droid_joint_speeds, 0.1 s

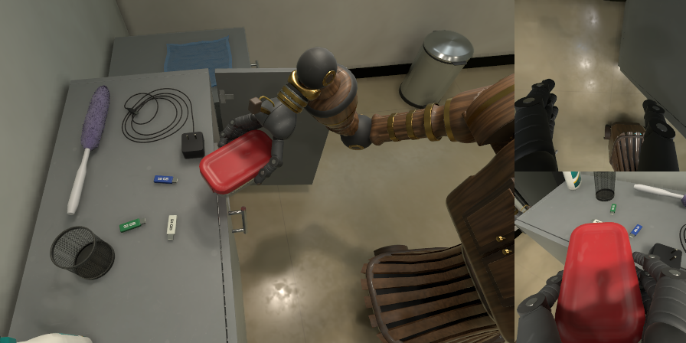R joints 37 24 119 50 -102 86, 618 -231 437, 64 41 -65, 54 -84 0, 89, tips 0 -56 145, 23 53 146, 0 51 146, -23 44 147. L joints 52 9 50 5 -103 84, 709 327 161, 0 0 -100, 0 -100 0, 126, tips 0 76 145, 23 -74 147, 0 -74 147, -23 -74 147. Torso joints 477. Camera 621 136 1006, -4 -51 -86, -100 9 0

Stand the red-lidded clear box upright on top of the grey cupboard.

[0.36, -0.81, -0.57, -0.64, -0.16, -0.56, 0.41, 0.000, 0.000, 0.000, 0.000, 0.000, 0.000, 0.000, 0.000, 0.000, 0.000, 0.000, 0.000, 0.00, 0.00, -0.01, 0.00, 0.00, 0.00, 0.00, 0.000, 0.000, 0.000, 0.000, 0.000, 0.000, 0.000, 0.000, 0.000, 0.000, 0.000, 0.000, 0.000]
